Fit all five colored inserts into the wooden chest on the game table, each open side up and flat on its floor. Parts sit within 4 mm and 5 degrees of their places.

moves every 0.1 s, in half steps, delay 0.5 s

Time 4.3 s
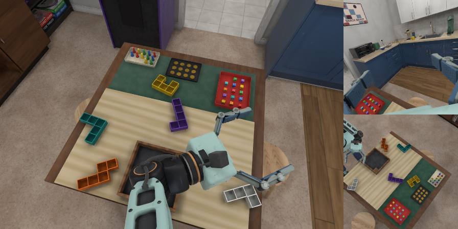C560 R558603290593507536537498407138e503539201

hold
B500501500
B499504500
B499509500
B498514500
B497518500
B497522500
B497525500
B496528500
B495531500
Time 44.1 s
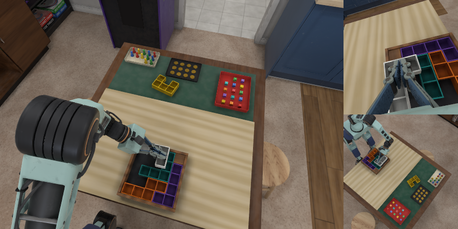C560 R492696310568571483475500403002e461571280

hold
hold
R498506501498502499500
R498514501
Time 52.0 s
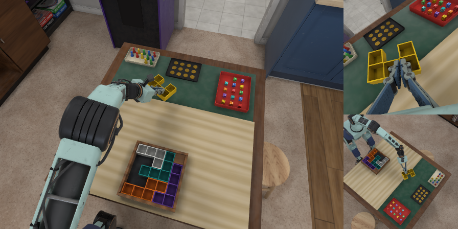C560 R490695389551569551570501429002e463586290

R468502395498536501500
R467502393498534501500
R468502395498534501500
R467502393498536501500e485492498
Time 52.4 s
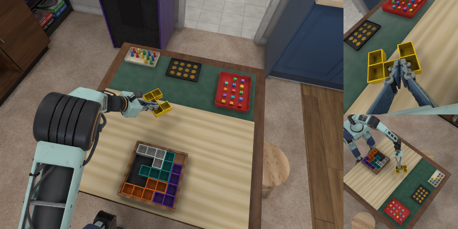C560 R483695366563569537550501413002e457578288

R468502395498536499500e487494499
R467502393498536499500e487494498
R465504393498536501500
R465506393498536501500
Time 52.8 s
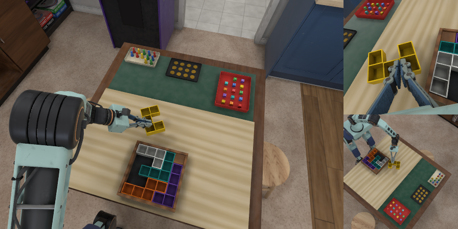C560 R477695343570569520527501404002e452574286

R469508401498534501500
R475514422500526500500
R482518445500518500500
R490518472498510501500
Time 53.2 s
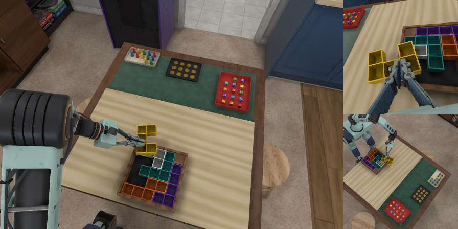C560 R470695320573569501501501400002e449572285

R497514490498504501500
R499510498
R500506500
hold
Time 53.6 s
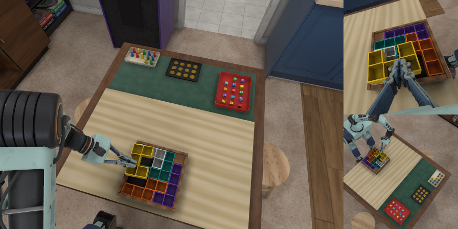C560 R463697300571569485479501402002e446571284

hold
hold
R501506502499502498500
R501512502
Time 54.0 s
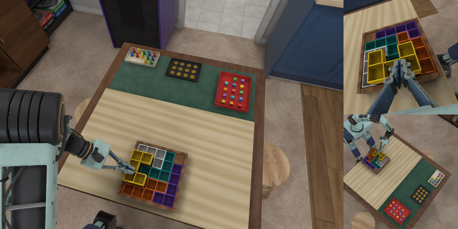C560 R462700296570569481474500403002e446573286

R500514500
R500514500e507514510
R500514500e507514510
R500514500e502512508
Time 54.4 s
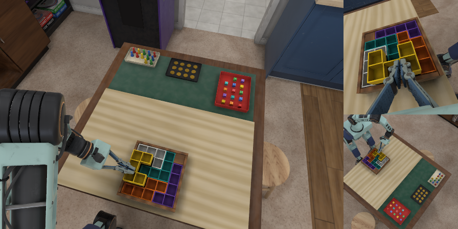C560 R462700296570569481474500403002e445573286

Re497506503
hold
hold
R500500500
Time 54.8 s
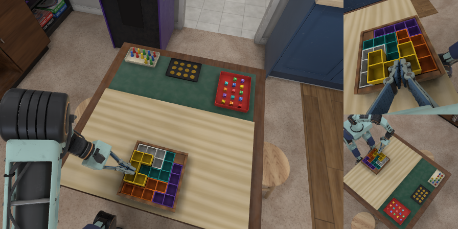C560 R462703296571568481474500404002e446576289

R500502500
R500512500498500501500
R500524500
R502530499
R500524500
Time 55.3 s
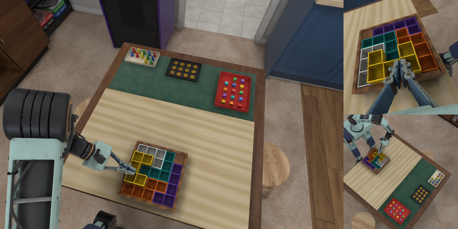C560 R462705296570568481474500404002e446578290

R500516500
R501510502501500502516
hold
hold
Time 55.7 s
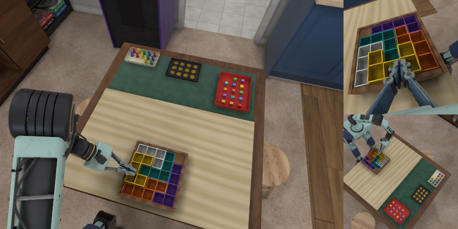C560 R462708296570568480473499404002e446580291

hold
hold
hold
R499482498
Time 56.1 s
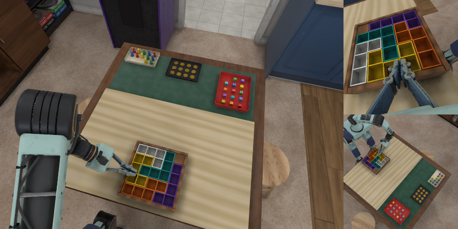C560 R462711296570569480473499404013e446583293

R498462499
R492440502
R485426506499500498540
R473418508499502498540e497448459
R465418508500502500540
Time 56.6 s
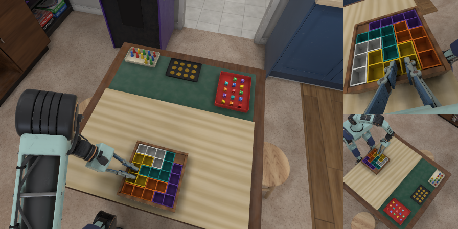C560 R462711296570569480474499404022e446583293

R460424512500500500540
R454436513498500499540
R460454512498500499540
R471470508499500498540
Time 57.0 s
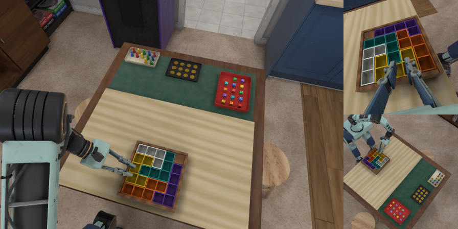C560 R460699297570569480474499404023e445573287

R487486504499502498540
R496498501500500500538
R500502500
R500500500500500500500
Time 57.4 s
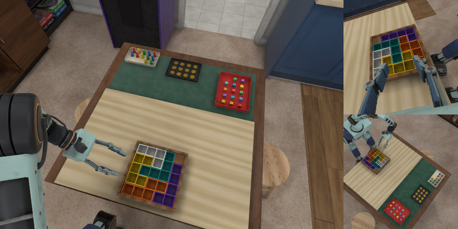C560 R452683299570569480473499404072e442564278

hold
R500500500
hold
hold
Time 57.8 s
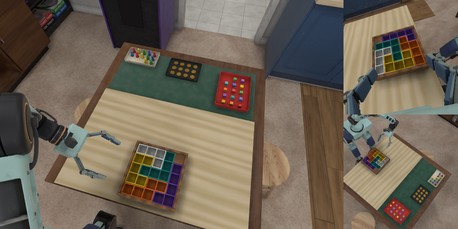C560 R448679300570569480473499404128e441563277

hold
hold
hold
hold
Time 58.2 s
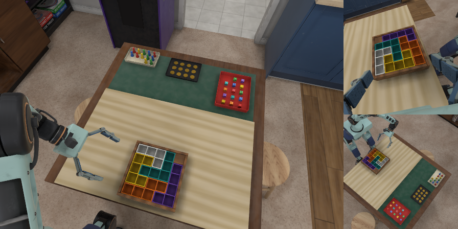C560 R448679300570569480473499404138e441563277

hold
hold
hold
hold
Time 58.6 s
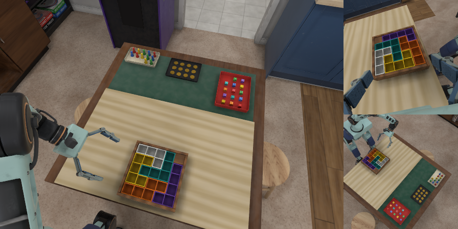C560 R448679300570569480473499404138e441563277

hold
hold
hold
hold
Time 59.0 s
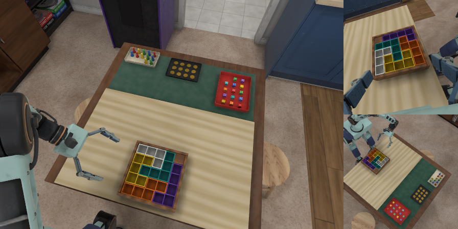C560 R448679300570569480473499404138e441563277

done
